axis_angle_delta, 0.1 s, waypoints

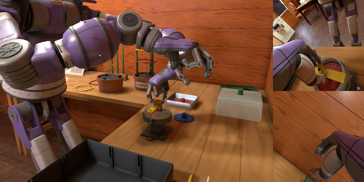R 666 -72 303, 46 9 -88, 87 17 47, 40, tips 15 20 124, 24 74 125, 6 74 125, -10 40 66. L 483 112 144, 0 -1 -100, 73 68 -1, 23, tips 15 -28 124, 24 -66 125, 6 -65 125, -10 -43 56. Base. Camera 779 -631 434, -45 84 -30, 88 47 -1

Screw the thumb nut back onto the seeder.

right position: -0.1 0.0 0.0; rotation: 0.43 0.88 -0.22 0.3; gripper: 4.0; thumb: 0.0 0.0 0.0; ring: 0.0 0.0 -0.1
left position: 0.0 0.1 0.0; rotation: 0.03 -0.03 -1.00 15.1; gripper: 0.9; thumb: 0.2 -1.9 -0.6; index: -0.1 1.0 -0.3; middle: 0.0 0.8 -0.3; ring: 0.0 0.0 0.0
base: 0.0 0.0 0.0
